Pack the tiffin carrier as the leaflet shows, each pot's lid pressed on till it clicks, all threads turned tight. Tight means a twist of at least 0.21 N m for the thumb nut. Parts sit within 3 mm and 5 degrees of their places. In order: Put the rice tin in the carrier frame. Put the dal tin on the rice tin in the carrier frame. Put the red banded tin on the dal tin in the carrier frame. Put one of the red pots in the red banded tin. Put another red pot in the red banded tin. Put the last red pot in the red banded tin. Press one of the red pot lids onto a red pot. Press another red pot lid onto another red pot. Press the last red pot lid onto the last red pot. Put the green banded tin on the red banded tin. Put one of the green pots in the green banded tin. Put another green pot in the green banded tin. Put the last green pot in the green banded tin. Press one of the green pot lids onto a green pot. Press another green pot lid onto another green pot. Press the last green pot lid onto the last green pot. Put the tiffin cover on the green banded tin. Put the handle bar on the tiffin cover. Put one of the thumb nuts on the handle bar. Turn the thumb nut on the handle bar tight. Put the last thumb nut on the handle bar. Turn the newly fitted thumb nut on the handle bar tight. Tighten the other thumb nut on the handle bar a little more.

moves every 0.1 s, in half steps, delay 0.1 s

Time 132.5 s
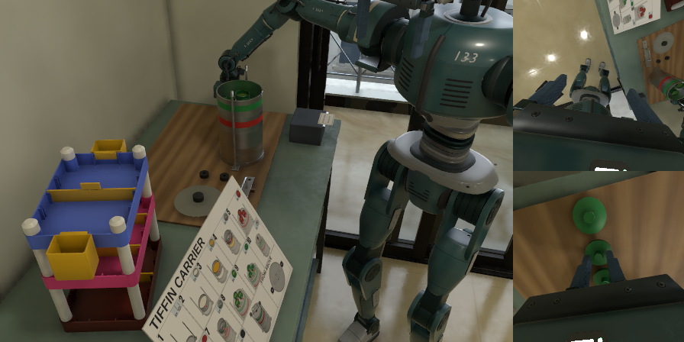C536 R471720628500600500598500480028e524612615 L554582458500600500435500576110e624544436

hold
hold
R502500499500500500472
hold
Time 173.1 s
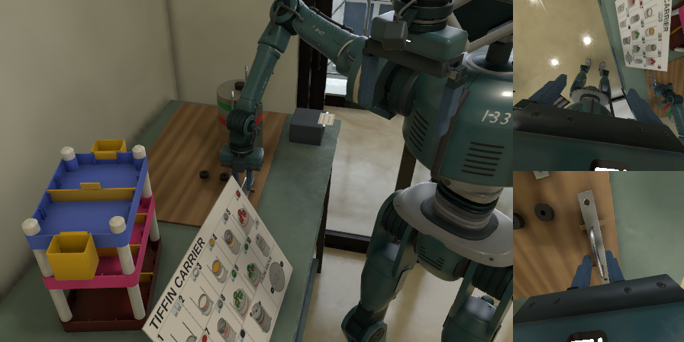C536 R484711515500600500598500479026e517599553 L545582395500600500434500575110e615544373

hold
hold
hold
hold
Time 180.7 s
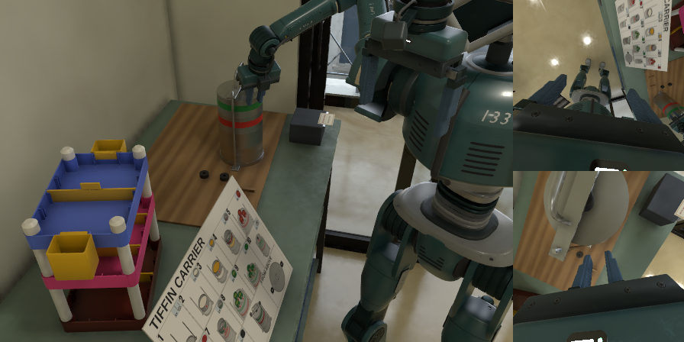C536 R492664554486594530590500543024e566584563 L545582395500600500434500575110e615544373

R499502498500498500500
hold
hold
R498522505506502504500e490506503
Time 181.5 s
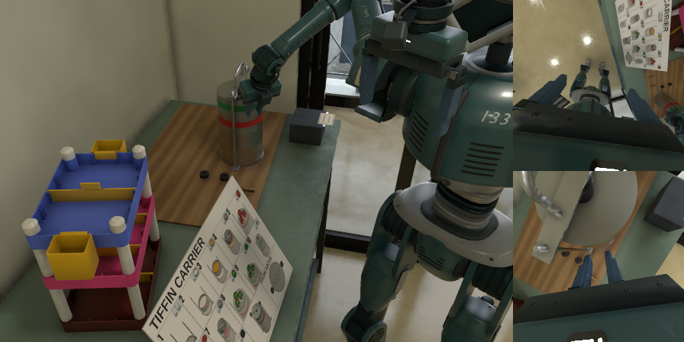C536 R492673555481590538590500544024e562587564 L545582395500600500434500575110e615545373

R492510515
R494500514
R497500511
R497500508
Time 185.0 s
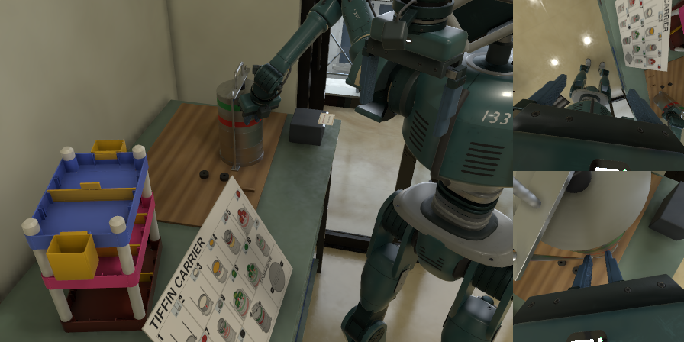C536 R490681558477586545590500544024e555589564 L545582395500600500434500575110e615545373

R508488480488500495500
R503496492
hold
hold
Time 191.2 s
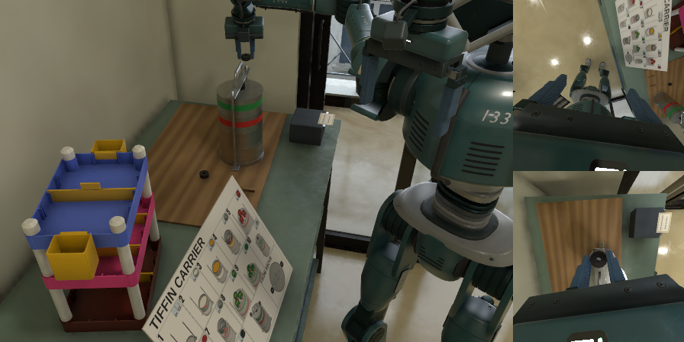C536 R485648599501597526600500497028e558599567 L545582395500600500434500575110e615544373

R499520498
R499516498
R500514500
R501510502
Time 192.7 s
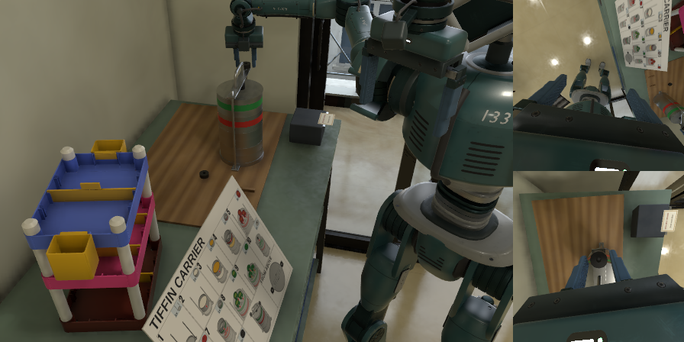C536 R485654598501597526600500497039e559600567 L545582395500600500434500575110e615544373

R499500498493496499500
R499500498482488500500
R498502496478484500500
R501502497475484499500
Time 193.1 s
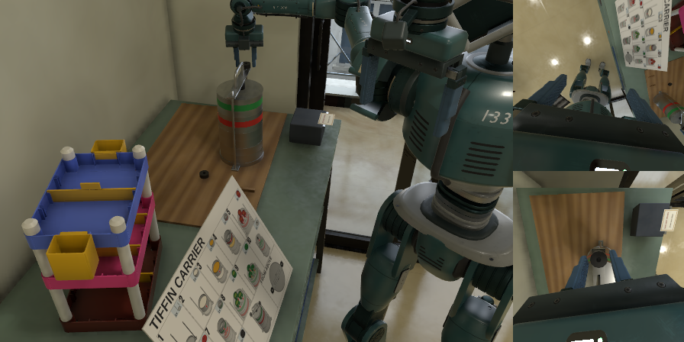C536 R485654598500598520600500501039e558601567 L545582395500600500434500575110e615544373

R500502496475484499500
R500502496477482498500
R501500497485450497500
R500500500494408496500e489506501
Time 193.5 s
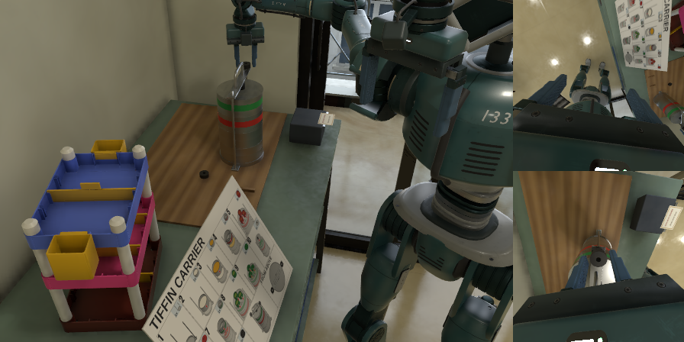C536 R485654597499600503599500513039e556603567 L545582395500600500434500575110e615544373

R500500500499384498500
R500500500499382498500e498508501
R501500502499416498500
hold
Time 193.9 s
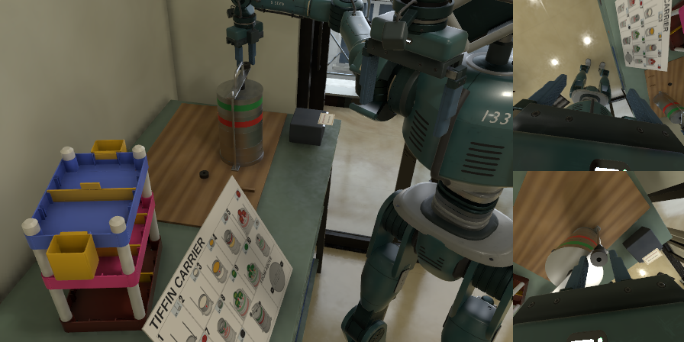C536 R485654597500600500565500576039e555604567 L545582395500600500434500575110e615544373

R500500500500492500500
hold
hold
R500500500500548500486
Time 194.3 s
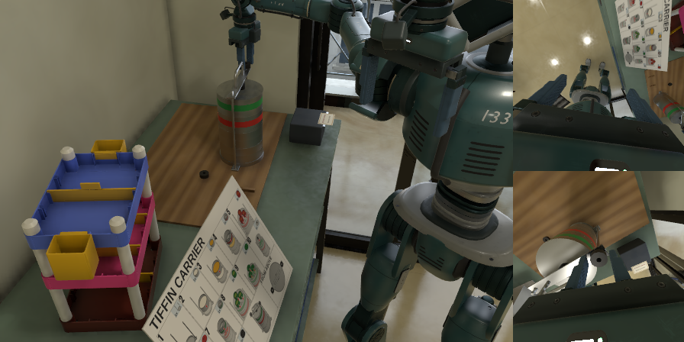C536 R485654598500600500551500586039e554605567 L545582395500600500434500575110e615544373

R500500500501596502500
R500500500503616501500e500498500
R500500500501618502500
R500500500501618502500
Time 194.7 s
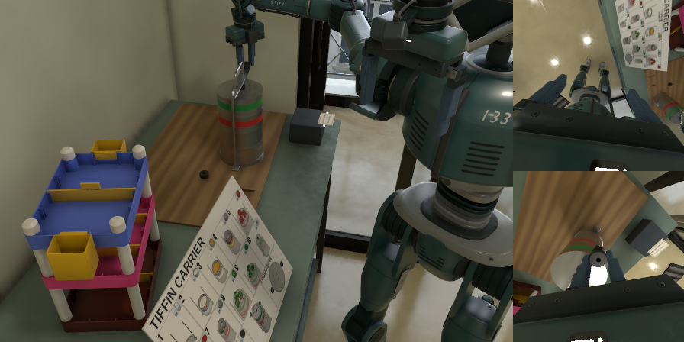C536 R485654598500600500588500548028e555604567 L545582395500600500434500575110e615544373

R500500500500618500500e497496499
R500500500500616500500
R500500500501618502500
R500500500503618501500e500496500
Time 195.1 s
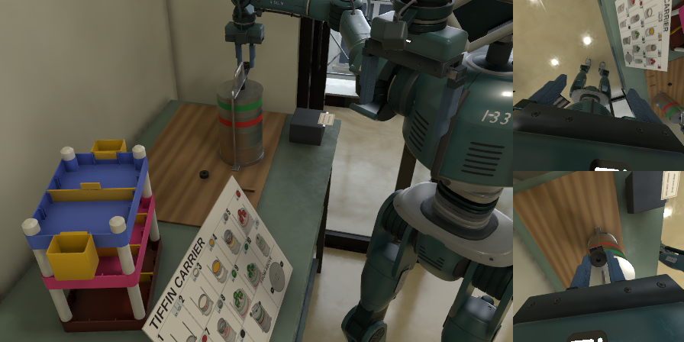C536 R485654598500600500594500466028e554603567 L545582395500600500434500575110e615544373

R500500500503618501500
R500500500503618501500
R500500500501618502500e502496499
R502500499501618502500
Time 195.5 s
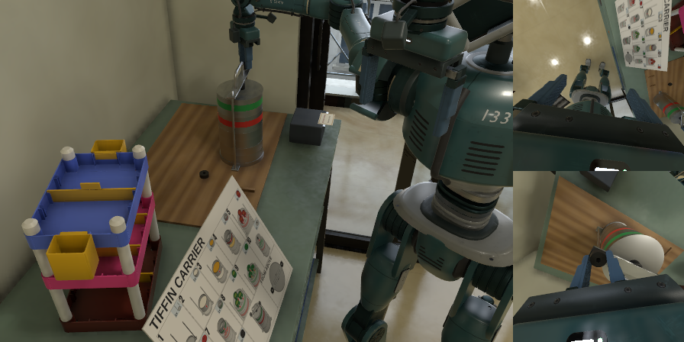C536 R485654598500600500537500407028e554602567 L545582395500600499434500575110e615544373

R502500499503618501500
R502500499502618499500e502496499
R502500499502618499500
R500500500500616500500
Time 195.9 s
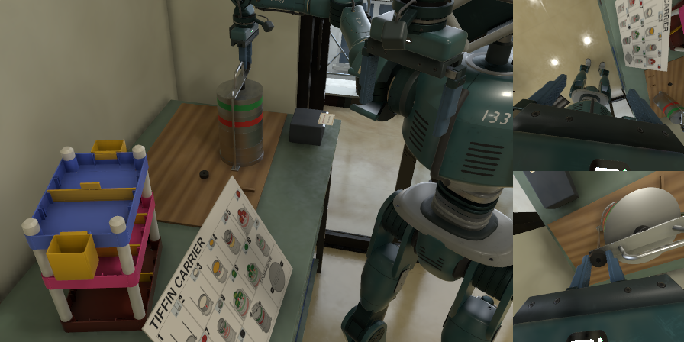C536 R485655598500600500454500411028e554601567 L545582395500600500434500575110e615544373

R500500500503616501500
R500498500503618501500e502496499
R500498500501618502500
R500498500501618502500
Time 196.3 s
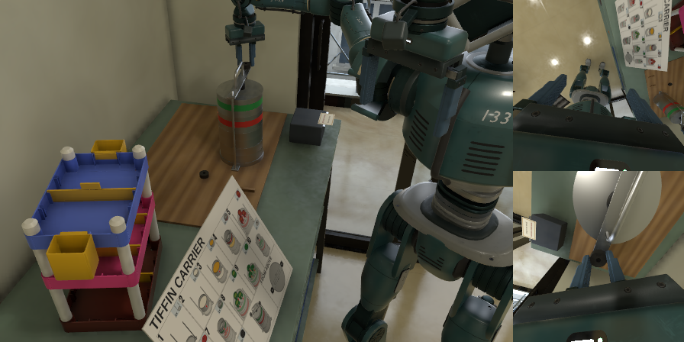C536 R485655598500600500403500475028e554599567 L545582395500600500434500575110e615544373

R500498500501618502500
R500498500501618502500e499488498
R500498500501618502500
R500498500503618501500
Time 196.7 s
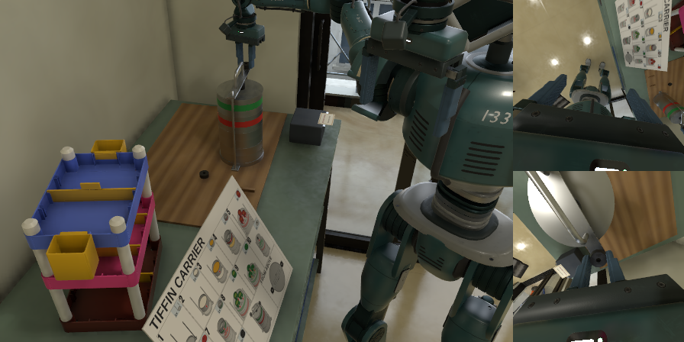C536 R485655598500600500417500556028e554597566 L545582395500600500434500575110e615544373

R500498500503616501500e499492498
R500498500501616502500
R500498500501610502500
R500498500501572502500
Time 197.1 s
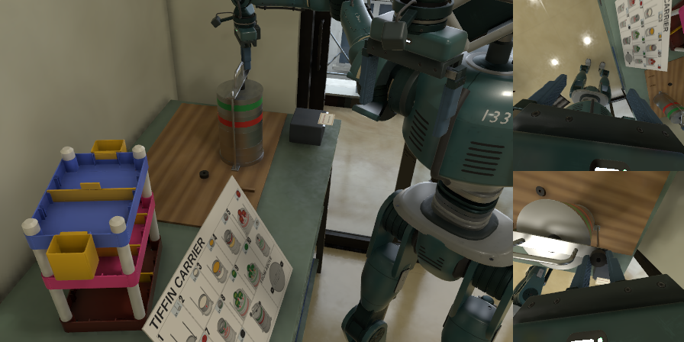C536 R485655598500600500487500599028e554595566 L545582395500600500434500575110e615544373

hold
R500498500500504500500
hold
R500498500500492500508
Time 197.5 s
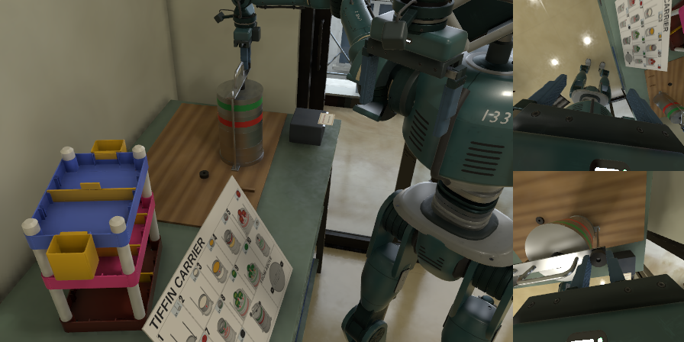C536 R485655598500600500519500598028e554593565 L545582395500600500434500575110e615544373

R500498500500452500500
R500498500499410498500e502516504
R500500500499388498500
R500502500499382498500
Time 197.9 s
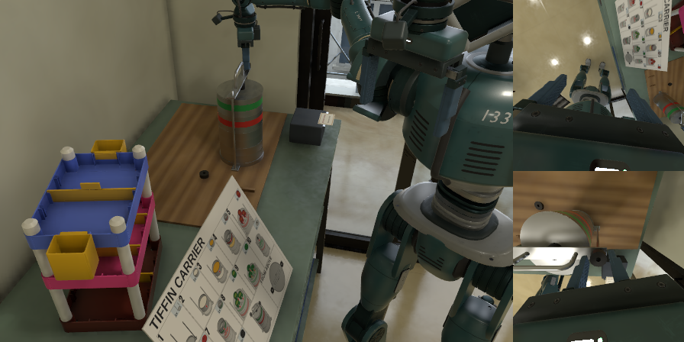C536 R485654598500600500487500599036e554594566 L545582395500600500434500575110e615544373

R500502500499382498500
R500500500499382498500e504516503
R500500500499382498500
R500502500499382498500
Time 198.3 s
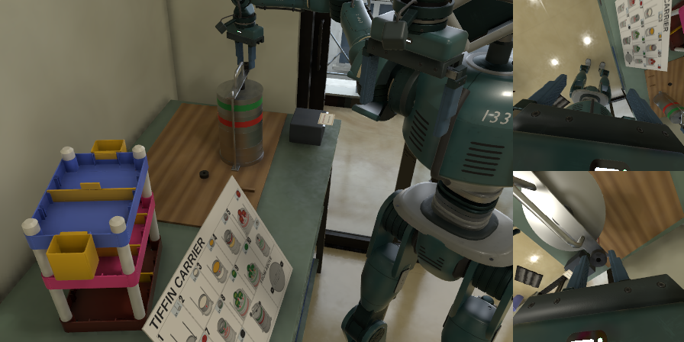C536 R485655598500600500417500555036e554597566 L545582395500600500434500575110e615544373

R500502500499384498500
R500500500497384499500e501514502
R500500500497382499500
R499500498498382501500
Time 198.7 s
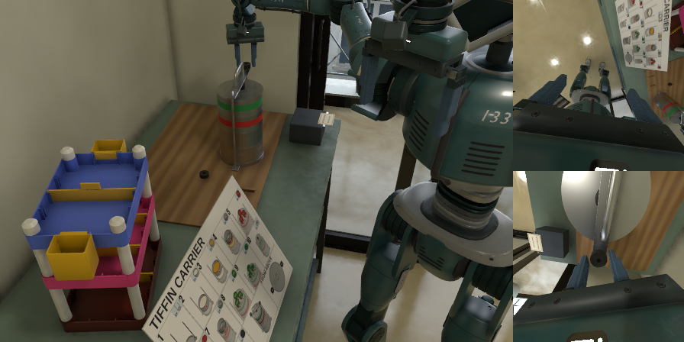C536 R485655598500600500403500475036e554599567 L545582395500600500434500575110e615544373

R500500500500382500500e499508503
R500500500500382500500
R500500500499382498500
R500500500499382498500e501512502
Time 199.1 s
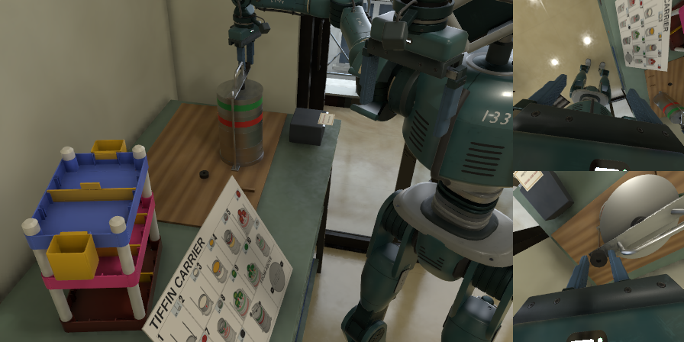C536 R485655598500600500455500410036e554601567 L545582395500600500434500575110e615545373

R500500500499384498500
R500500500497382499500
R500500500499382498500
R500500500499382498500e500508500
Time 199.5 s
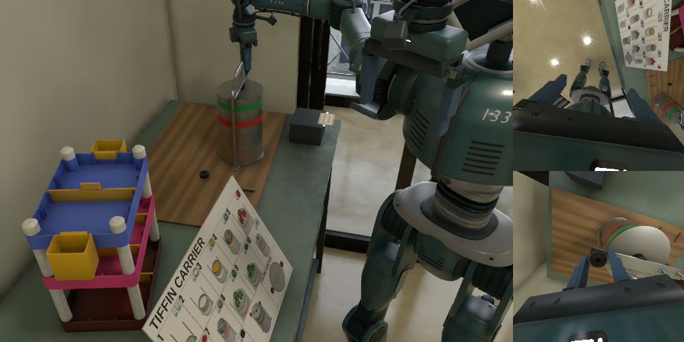C536 R485655598500600500538500407036e554602567 L545582395500600500434500575110e615544373

R500500500499384498500
R500500500497382499500
R500500500497382499500e498506501
R500500500498384501500
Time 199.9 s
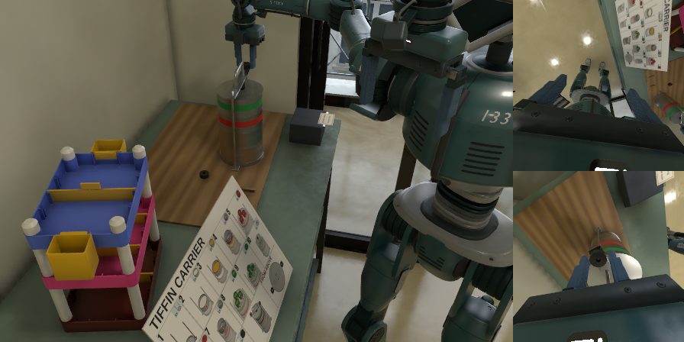C536 R485655598501600500594500467036e554603567 L545582395500600500434500575110e615544373

R500500500498384501500
R500500500499382498500e500504500
R500500500499382498500
R500500500499390498500
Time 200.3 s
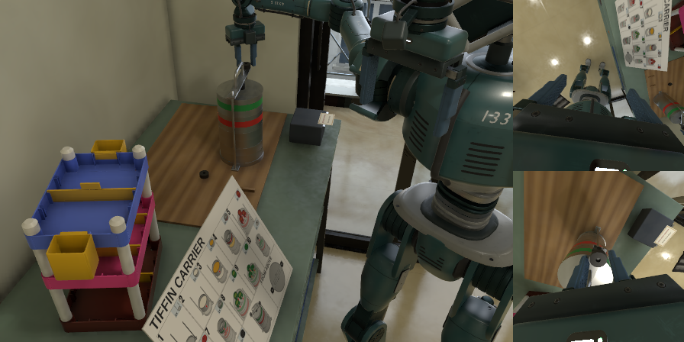C536 R485655598500600500587500549036e554604567 L545582395500600500434500575110e615545373

R500500500500430500500
R500500500500472500500
hold
hold
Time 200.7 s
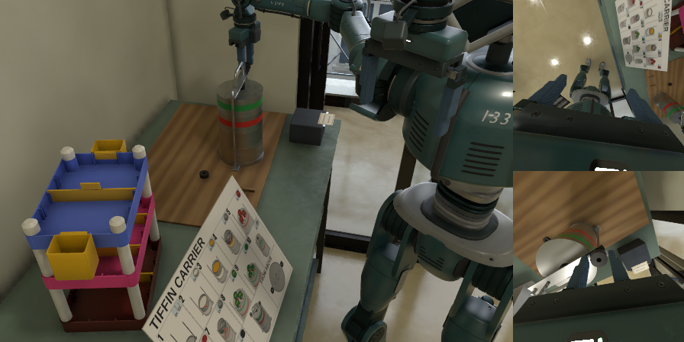C536 R485655598500600500551500586036e555604567 L545582395500600500434500575110e615545373

R500500500500548500490e498506501
R500500500500596500500
R500500500501618502500
R500502500503618501500e500496500
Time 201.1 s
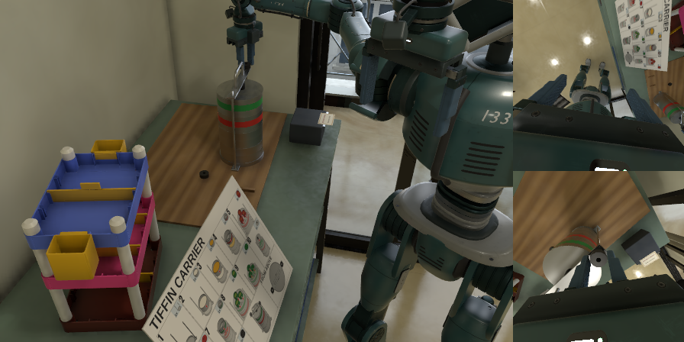C536 R485654598500600500575500566028e554605567 L545582395500600500434500575110e615544373

R500502500503618501500
R500500500500618500500
R500500500501618502500e498498501
R500500500501618502500
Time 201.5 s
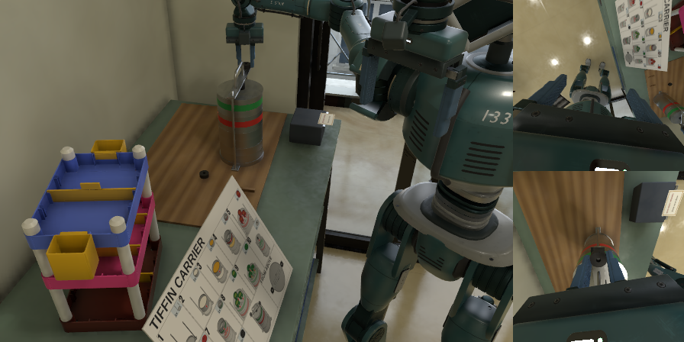C536 R485655598500600500599500487027e554603567 L545582395500600500434500575110e615544373

R500500500503618501500
R500500500501618502500e500496500
R500500500501618502500
R500500500501618502500
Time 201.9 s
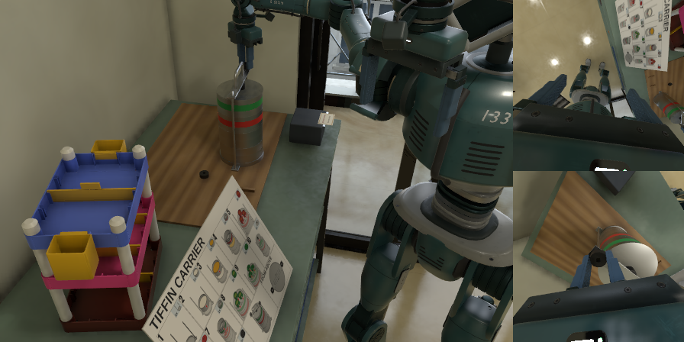C536 R485655598500600500555500417027e554602567 L545582395500600500434500575110e615544373

R501500502502618499500e499494498
R500500500502620499500
R500500500503620501500
R500500500503618501500e506498499
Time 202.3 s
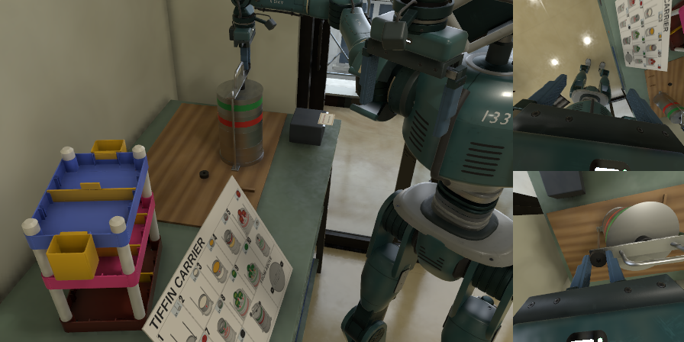C536 R485655598500600499473500404027e554601567 L545582395500600500434500575110e615545373

R500500500503618501500
R500500500501618502500
R500500500501618502500
R500500500501618502500e497490499
